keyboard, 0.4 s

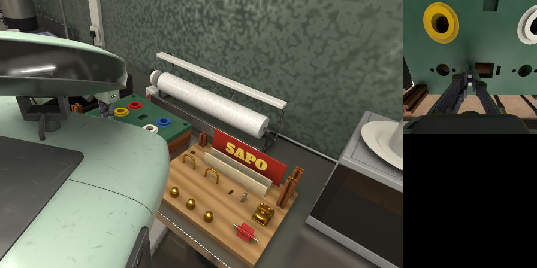R -292 587 840, 0 100 0, 79 0 -61, 7. Base. Camera 704, 6 59 80, 99 -11 0

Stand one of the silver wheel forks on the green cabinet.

> f4 w1 x7
